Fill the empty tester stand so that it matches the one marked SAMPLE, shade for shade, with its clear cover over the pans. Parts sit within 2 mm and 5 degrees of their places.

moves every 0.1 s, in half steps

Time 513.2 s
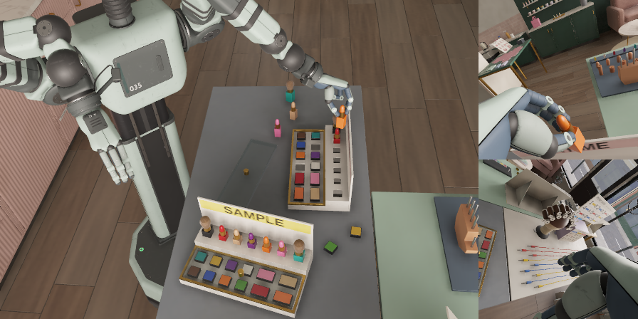C547 R421670412500600501553501415081t513490603i518589604m503590605r489590602e343621446 L544718487519590461407504463009t512472604i519449605m505450605r492464547e466622498

L492606485502462498500e553570452
L495602491500462500500e554578457
L496598497500468500500e542584457
L498586502500482498500
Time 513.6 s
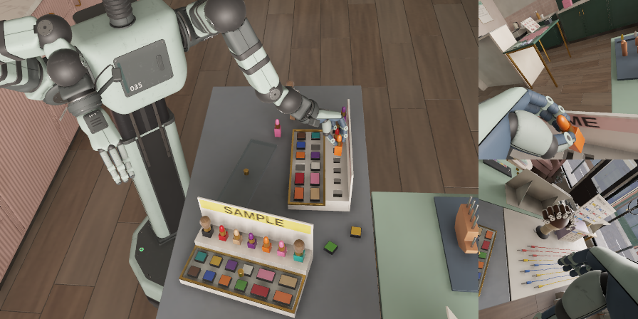C547 R421670412500600501553501415081t513490603i518589604m503590605r489590602e343621446 L543741484529591469421504439009t512472604i519449605m505450605r492464547e477639488

L500572502
L500554502
L499538504500500500500
L500518502t501491498i499506498
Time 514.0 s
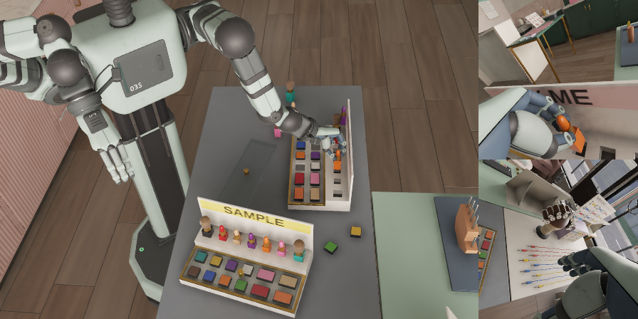C547 R421670413500600501553501415081t513490603i518589604m503590605r489590602e343621446 L543754484530590470422505437009t512472604i519449605m505450605r492464547e480651483

hold
hold
hold
hold
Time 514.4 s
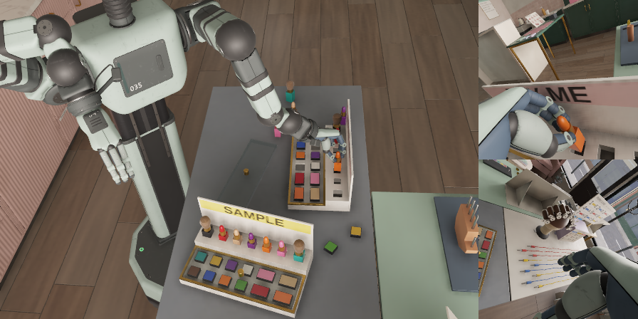C547 R421670413500600501553501415081t513490603i518589604m503590605r489590602e343621446 L543755484530590470422505437009t512472604i519449605m505450605r492464547e480651483

hold
L501498504
L503498504
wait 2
L500500502
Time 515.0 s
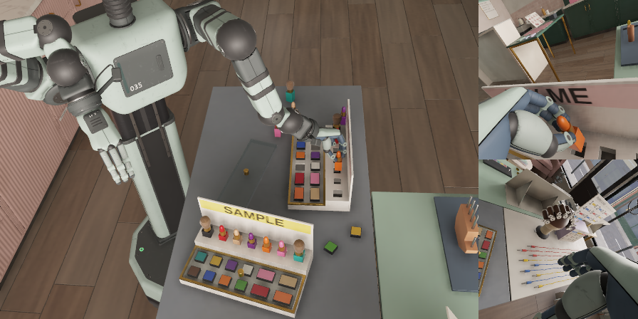C547 R421670413500600501553501415081t513490603i518589604m503590605r489590602e343621446 L543755484530590470422505437009t512472604i519449605m505450605r492464547e481651483

L498502502500494502500
L497502504502486502500
L499504504502488502500
L498506502
